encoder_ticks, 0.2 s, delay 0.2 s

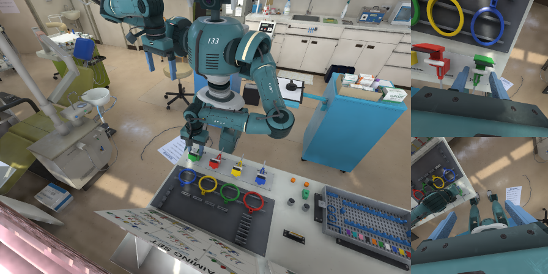R joints 118 17 -86 100 -61 96 -94, 352 -4 1228, 0 0 -100, 0 -100 0, 110. L joints 62 45 -84 118 66 -87 87, 366 157 910, 0 0 -100, 26 -97 0, 46. Torso joints 472. Base. Camera 780 549 1533, -57 -46 -69, -63 78 0
3395,2240,1069,3191,1356,3145,982,110,2757,2564,1095,3391,2804,1057,3042,46,472,0,0,2048

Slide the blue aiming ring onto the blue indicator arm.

3395,2239,1069,3191,1355,3145,981,110,2819,2569,1150,3393,2889,994,3023,88,472,0,0,2048
